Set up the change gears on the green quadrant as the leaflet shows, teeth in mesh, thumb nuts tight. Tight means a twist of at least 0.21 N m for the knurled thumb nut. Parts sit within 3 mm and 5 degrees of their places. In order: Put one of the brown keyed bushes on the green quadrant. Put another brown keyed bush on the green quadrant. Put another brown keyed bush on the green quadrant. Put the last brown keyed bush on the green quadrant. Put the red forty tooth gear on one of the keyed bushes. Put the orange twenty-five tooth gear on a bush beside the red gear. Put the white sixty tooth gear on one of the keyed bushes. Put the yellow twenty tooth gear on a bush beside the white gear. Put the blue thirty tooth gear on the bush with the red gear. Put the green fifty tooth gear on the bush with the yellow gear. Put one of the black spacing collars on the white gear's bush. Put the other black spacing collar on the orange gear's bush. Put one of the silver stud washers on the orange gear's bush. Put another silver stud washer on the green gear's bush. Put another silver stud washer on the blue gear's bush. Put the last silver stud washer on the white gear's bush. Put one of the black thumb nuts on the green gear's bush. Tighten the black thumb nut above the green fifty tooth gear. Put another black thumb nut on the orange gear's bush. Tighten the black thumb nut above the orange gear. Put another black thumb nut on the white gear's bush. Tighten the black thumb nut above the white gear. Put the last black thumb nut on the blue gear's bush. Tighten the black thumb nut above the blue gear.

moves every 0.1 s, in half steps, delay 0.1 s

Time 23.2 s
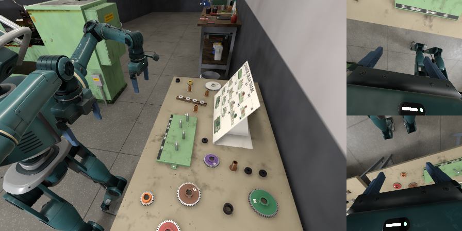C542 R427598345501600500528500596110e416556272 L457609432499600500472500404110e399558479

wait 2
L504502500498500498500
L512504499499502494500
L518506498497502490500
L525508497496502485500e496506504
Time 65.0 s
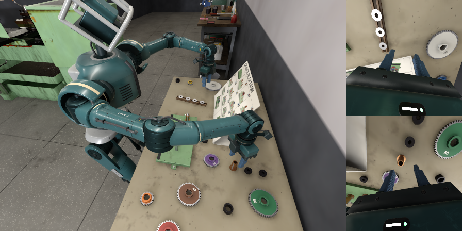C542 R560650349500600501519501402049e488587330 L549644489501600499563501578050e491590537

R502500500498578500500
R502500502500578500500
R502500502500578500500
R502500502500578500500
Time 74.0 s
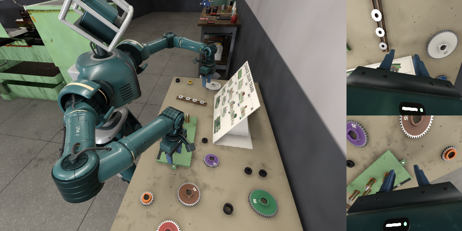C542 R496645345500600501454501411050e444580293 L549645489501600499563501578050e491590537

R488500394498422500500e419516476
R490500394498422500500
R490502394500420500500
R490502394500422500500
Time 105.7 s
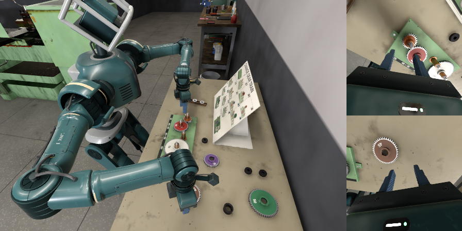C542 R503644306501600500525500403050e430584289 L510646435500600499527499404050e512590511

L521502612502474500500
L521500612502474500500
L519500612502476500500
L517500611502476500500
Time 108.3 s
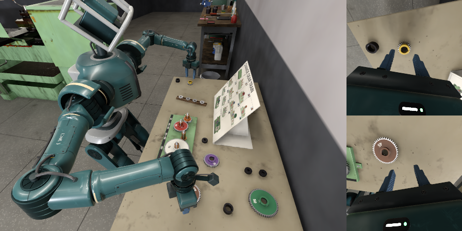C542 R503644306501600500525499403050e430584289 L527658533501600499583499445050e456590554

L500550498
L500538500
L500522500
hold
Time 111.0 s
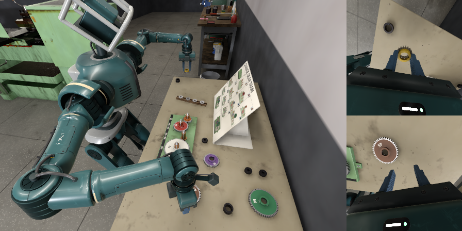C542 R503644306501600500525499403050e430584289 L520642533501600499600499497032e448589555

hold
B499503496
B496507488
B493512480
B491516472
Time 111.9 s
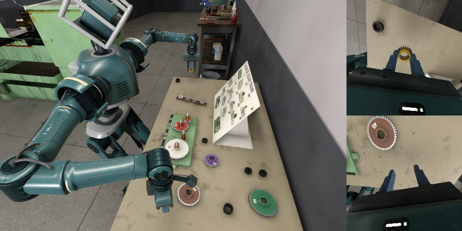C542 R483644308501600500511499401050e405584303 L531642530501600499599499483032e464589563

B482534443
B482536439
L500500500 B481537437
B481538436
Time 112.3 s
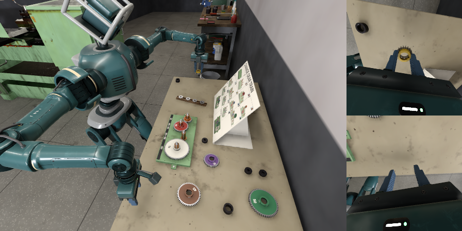C542 R457644315501600499493499400050e379584325 L544642525501600499594499466032e485589569

B481538436
B481537437
B482536440
B483534443
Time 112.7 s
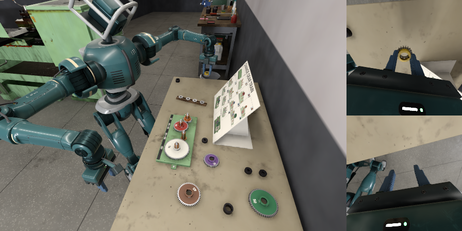C542 R431644328501600499474499404050e356584352 L557642517500600499586499448032e508589572

B484531447
B485528452
B487524458
B489520465
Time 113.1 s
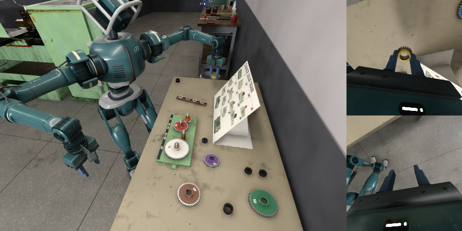C542 R412644342501600499459499409050e343584376 L566642509500600499576499436032e525589571

B491516472
B493512480
B496507489
hold
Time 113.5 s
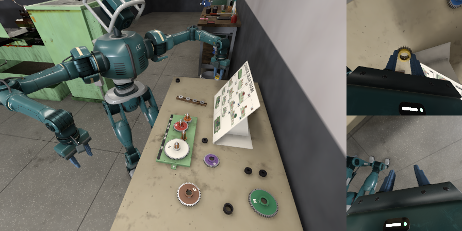C542 R404644350501600499452499412050e338584387 L570642504500600499571499430032e533589569

hold
hold
hold
L488500481500506500500
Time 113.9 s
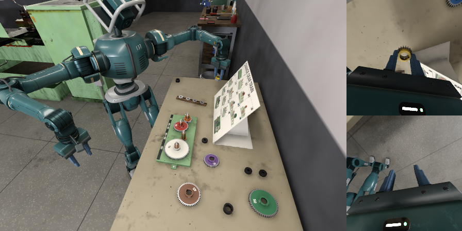C542 R404644349501600499452499412050e338584387 L570642504500600499571499430032e533589569

L475500457500512500500
L461500427500518500500
L450500406500524500500
L444502396500526500500
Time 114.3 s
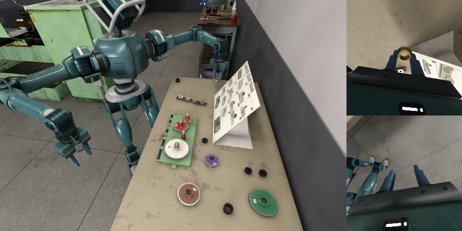C542 R404644350500600499452499412050e338584387 L564642492500600499563499422032e539590561

L441502395500528500500
L441500395498528501500
L441500395498528501500
L441502395500528500500e534502396
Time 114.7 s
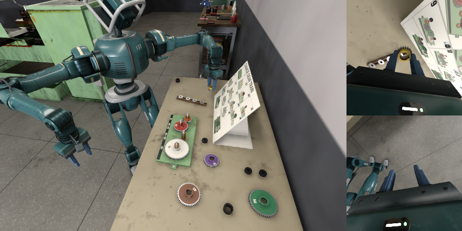C542 R404644350500600499452499412050e338584387 L551642469500600499545499411032e549592541

L441502395500526500500e526500391
L442500392498526501500e517502388
L440500394498528501500e508502384
L441500395499528498500
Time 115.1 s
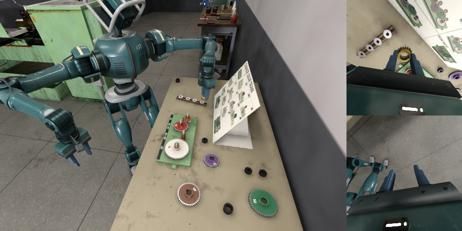C542 R404644350500600499452499412050e338584387 L538643446499600499526500403032e553592516

L442502397499528498500
L441500395498528501500
L441500395498528501500
L441500395500528500500
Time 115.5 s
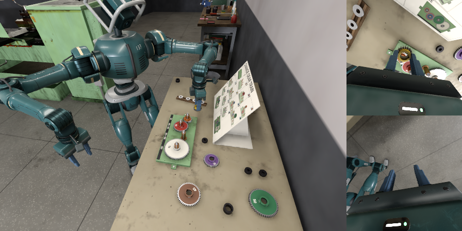C542 R404644350500600499452499412050e338584387 L525643423499600500505500400032e548593490

L441502395500526500500
L445504402498524501500
L453506414497522499500
L467508440497514499500
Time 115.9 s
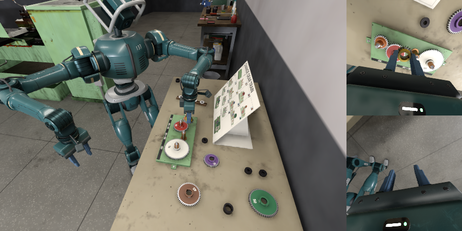C542 R404644350500600499452499412050e338584387 L512644400499600500485500401032e536593469

L483508466497508499500
L496506486
L501502497500500500500
hold
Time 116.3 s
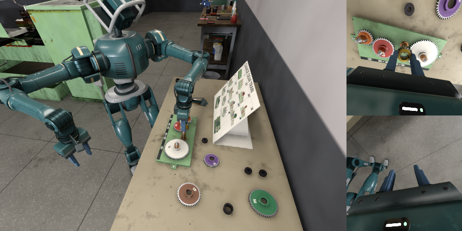C542 R404644350500600499452499412050e338584387 L509645394500600499480499402032e533594465

hold
hold
L497514499
L494530499
L496534500
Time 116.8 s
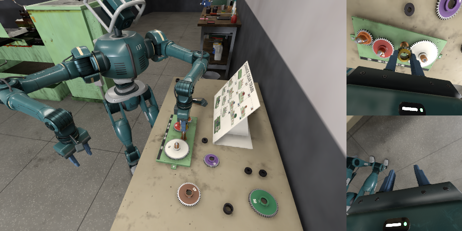C542 R404644350500600499452499412050e338585387 L508648394500600499480499402032e533595465

L498528501
L500526500
L500530500
L500528500
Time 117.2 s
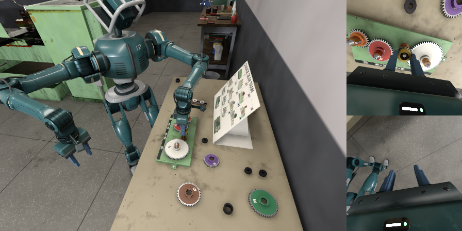C542 R404644350500600499452499412050e338585387 L508654394500600499480499402032e532598465

L500522500
L500512500
hold
hold
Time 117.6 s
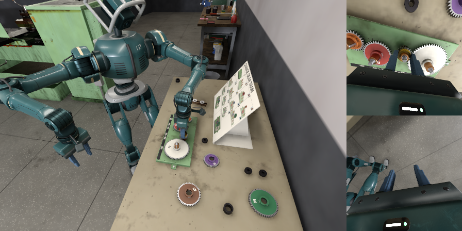C542 R404644350500600499452499412050e338585387 L508658394500600499480499402032e532600465

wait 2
L500500500501498502500
L500502500
L500506500
L500508500
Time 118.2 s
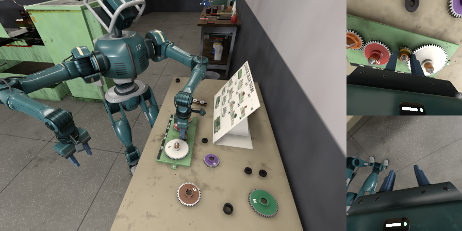C542 R404644350500600499452499412050e338585387 L508659394499600500481500402032e532600465

L500512500
L500514500
L500510500
hold
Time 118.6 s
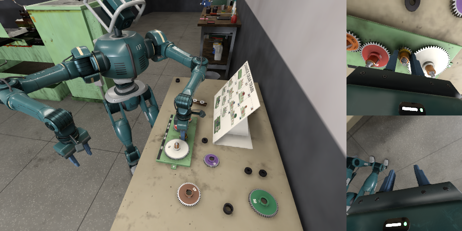C542 R404644350500600499452499412050e338585387 L508662394499600500481500402032e532601465

hold
hold
hold
L500500500500500500518
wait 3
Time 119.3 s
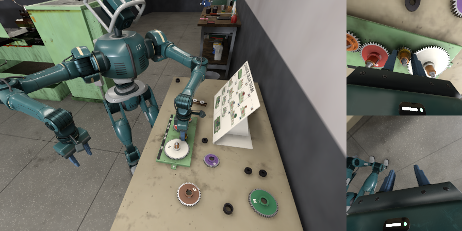C542 R404644350500600499452499412050e338585387 L508662394499600500481500402047e532601465

hold
hold
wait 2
L500478500
L501454502
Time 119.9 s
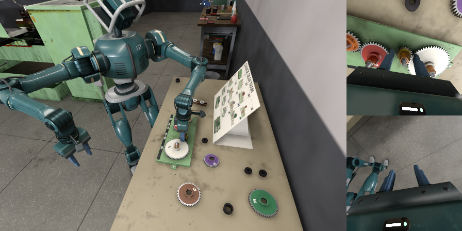C542 R404644350500600499452499412050e338585387 L508660394499600500481500402050e532601465

L509434511500498500500
L520430528500494500500
L538452557500490500500
L556480585500488500500
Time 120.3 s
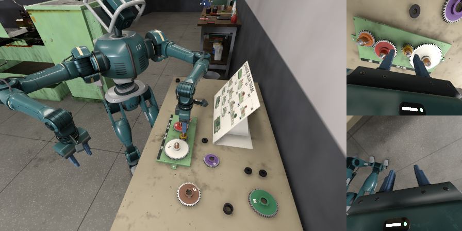C542 R403644350501600499452500412050e338585387 L512647400499600499485499401050e538595471

L561496601500490500500
L557500606501492502500
L551502607
L548502609
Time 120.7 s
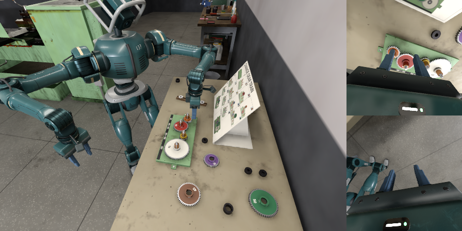C542 R404644350501600499452500412050e338585387 L525646423499600499491499400050e550595494

L546502611502500499500e524492617
L544502612
L544500612
L545500613501498502500
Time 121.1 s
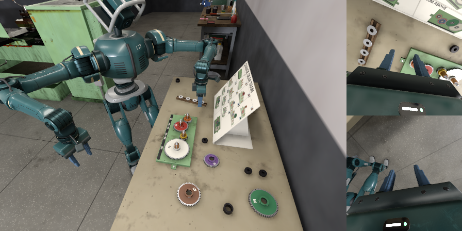C542 R404644350501600499452500412050e338584387 L535646448499600499491499400050e553593521

L545502613
L547502612503496501500
L551500607502494499500
L554500605502492499500
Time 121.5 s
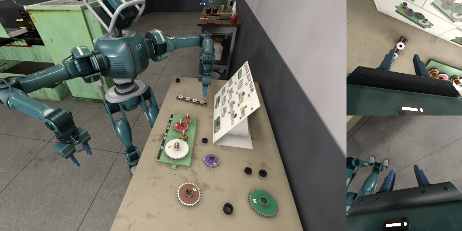C542 R404644350501600499452500412050e338584387 L545646472499600499494499400050e547592547

L559500605502488499500
L566500601500482500500
L571502595500476500500
L578502590503470501500e464496548
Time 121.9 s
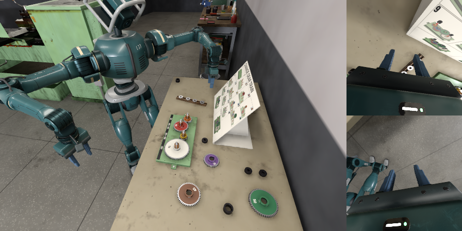C542 R404644350501600499452499412050e338584387 L559646494499600498508498400050e536589566

L586500581502464499500e476502529
L594500571500458500500e489502512
L601500559500448500500
L607500546502440499500
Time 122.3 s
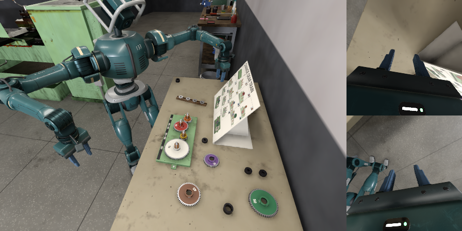C542 R404644350501600499452499412050e338585387 L580646510499600498539499408050e533589569

L610500532502432499500
L610500521502424499500
L606504507501422497500
L600512498501424497500
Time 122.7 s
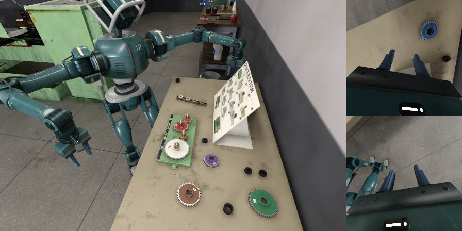C542 R404644350501600499452499412050e338585387 L604647516499600498582499442050e542591558

L591526495502438499500
L580540492502458499500e539514407
L557540493501476497500e527508426
L533530493501490497500
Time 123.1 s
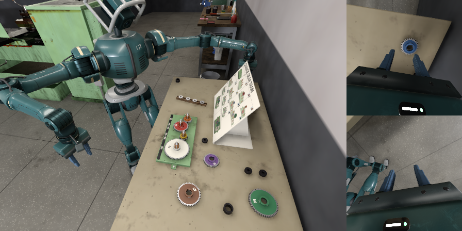C542 R404644350500600499452499412050e338584387 L621654515500600498596500474050e550593539

L516518495
hold
hold
hold
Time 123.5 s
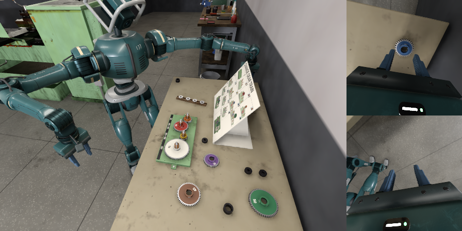C542 R404644350500600499452499412050e338584387 L623656515500600499597499475050e551594536

hold
L502526499500498500500
L502548499500496500500
L501550497
L500538500
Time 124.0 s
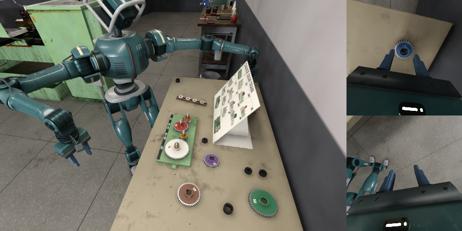C542 R404644350500600499452499412050e338584387 L623663515500600499597499476050e551597534

L499522498
hold
hold
L501498502500500500460
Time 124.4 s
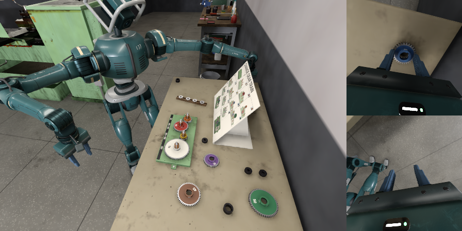C542 R404644350500600499452499412050e338584387 L623667515500600499597499476050e551599533

L501498502500500500460
L500500500500500500460
L499500498500500500460
L500500500502500499467
